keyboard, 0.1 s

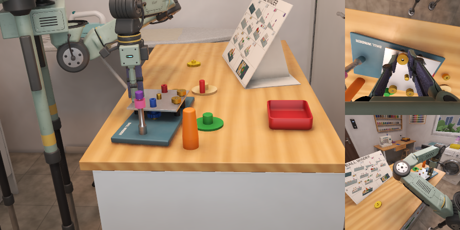R -131 394 1083, 0 100 0, -1 0 100, 26. Base. Camera 473, -3 40 92, 100 6 0

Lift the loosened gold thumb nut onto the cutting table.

> q12 x7
